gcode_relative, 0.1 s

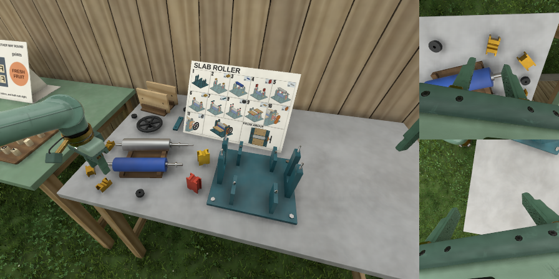R 321 -417 304, 1 0 -100, 99 15 1, 110. L 568 297 93, 1 -1 -100, 55 83 0, 47. Base. Head -6 43. Camera 154 -8 566, 73 -7 -68, -10 -100 0

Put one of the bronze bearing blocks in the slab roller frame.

T2 G91 G1 X-1.6 Y2.4 Z-11.9
